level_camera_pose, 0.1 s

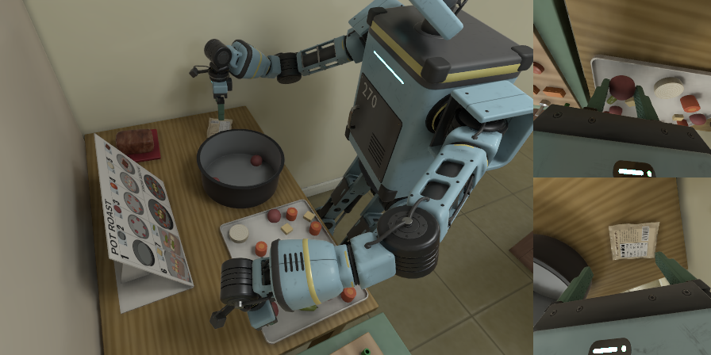R -119 680 989, 0 100 0, -19 0 98, 110. L 66 752 282, 34 93 12, -33 0 94, 44. Base. Camera 808, 6 72 69, 100 -8 0
R470670497500600500481500598110 L517688321534593512467500594044 B500500500

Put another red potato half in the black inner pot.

L516674325534594510472500596041
